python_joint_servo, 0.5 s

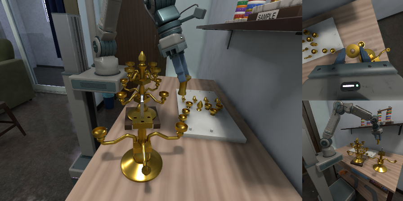R joints 44 28 -9 90 26 44 -51, 492 -438 308, 39 -11 -91, -27 -96 0, 43. Torso joints 577. Base. Camera 439 -885 439, -9 89 -45, 99 12 3
arm.servo_j([0.760, 0.493, -0.160, 1.577, 0.456, 0.776, -0.893])
arm.gripper.move(0.043)
torso.move(0.577)
base.move(0.000, 0.000, 0.000)

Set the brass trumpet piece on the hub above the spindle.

arm.servo_j([0.977, 0.471, -0.174, 1.508, 0.490, 0.935, -1.091])
arm.gripper.move(0.033)
